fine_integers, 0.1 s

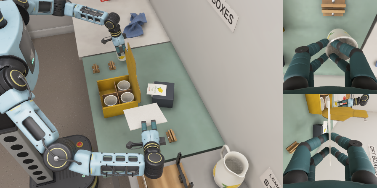R 519 -328 229, 19 92 -35, 0 36 93, 0, tips 18 -7 130, 19 6 131, -19 7 130, -19 -6 131. L 530 267 107, 17 -3 -99, 0 100 -3, 2, tips 18 9 131, 19 -9 131, -19 -10 130, -19 7 130. Base. Camera 349 -856 1107, 16 61 -78, 97 -26 0
51904,-32796,22869,1652,24558,16906,0,1818,-684,13047,1857,621,13126,-1857,671,13038,-1857,-643,13072,53033,26666,10671,6,29740,-403,164,1798,853,13085,1857,-931,13094,-1857,-965,13038,-1857,740,13046,0,0,0

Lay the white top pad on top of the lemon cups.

51801,-32809,22929,1640,24543,16897,0,1820,791,12264,1857,-1851,11611,-1857,-1532,11666,-1857,1631,11691,50027,22196,14666,8,28095,-749,0,1898,-672,12366,1757,1550,11697,-1857,1191,11865,-1857,-1342,11858,6,-4,1
